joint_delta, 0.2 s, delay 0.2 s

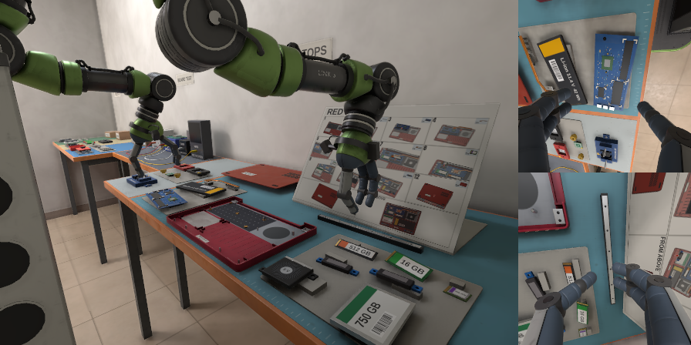R joints 12 4 79 -6 -113 -13, 441 -302 878, 18 0 -98, 98 0 18, 22, tips 0 -20 146, 12 19 147, -12 19 147. L joints 0 -30 115 -11 -112 -7, 243 253 915, 22 10 -97, -97 15 -20, 94, tips 0 56 146, 12 -55 147, -12 -55 147. Torso joints 816. Base. Camera -71 -600 1089, 62 75 -24, 76 -65 -5

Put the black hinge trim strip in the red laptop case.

R501502497500501499501t500499500i500500500m500500500 L499502499500499501501t500500500i500500500m500500500 B501500500
